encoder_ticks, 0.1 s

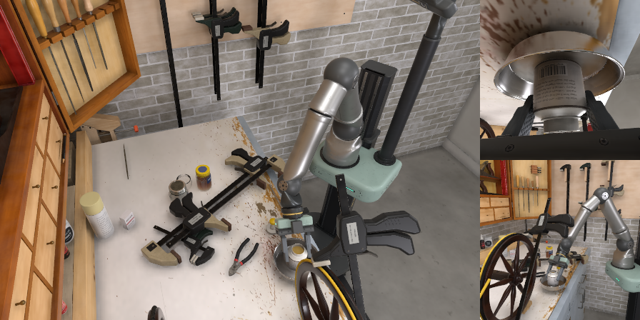R joints -7 28 -3 121 98 34 -135, 573 152 61, 46 56 -69, -77 63 0, 60. Torso joints 539. Base. Camera 1116 402 1012, -54 -49 -69, -67 74 0
1973,2372,2009,3423,3166,2429,508,60,539,0,0,2048

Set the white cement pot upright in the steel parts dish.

1973,2375,2009,3423,3170,2430,503,40,539,0,0,2048
